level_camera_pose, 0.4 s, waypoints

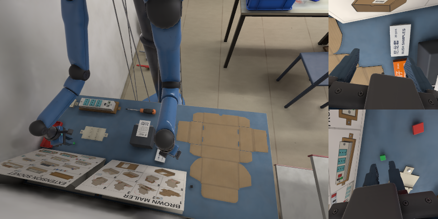R -641 863 250, 0 100 0, -29 0 96, 24. L -60 814 168, 0 100 0, -87 0 50, 94. Base. Camera 921, -9 89 44, 99 10 0
R340716313500600500471500596024 L485703292500600500413500550094 B500500500

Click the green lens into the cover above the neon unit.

R339726313
